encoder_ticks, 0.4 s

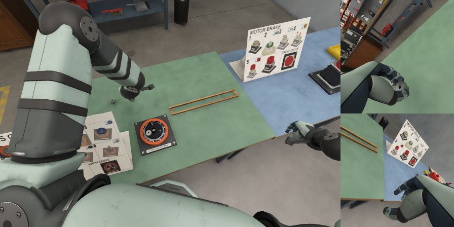R joints 148 31 -26 128 -10 24 -33, 421 -382 172, 1 0 -100, 98 -18 1, 20, tips 12 16 104, 13 62 105, 5 36 62, -8 34 55. L joints 119 7 12 107 40 14 45, 509 292 109, 0 0 -100, -66 -75 0, 17, tips 13 -25 104, 19 -53 105, 5 -55 105, -8 -35 48. Torso joints 801. Base. Head 12 60. Camera 120 13 717, 49 10 -87, 21 -98 0
3731,2404,1755,3508,1935,2319,1676,20,12,16,104,13,62,105,5,36,62,-8,34,55,3405,2133,2183,3262,2506,2208,2560,17,13,-25,104,19,-53,105,5,-55,105,-8,-35,48,801,0,0,2048,2184,2731

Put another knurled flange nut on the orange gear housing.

3730,2405,1756,3507,1934,2319,1676,21,13,16,104,13,61,105,5,36,62,-8,34,55,3435,1995,2322,3403,2636,2174,2809,2,12,-34,102,19,-51,104,5,-49,103,-8,-36,47,801,0,0,2048,2183,2731
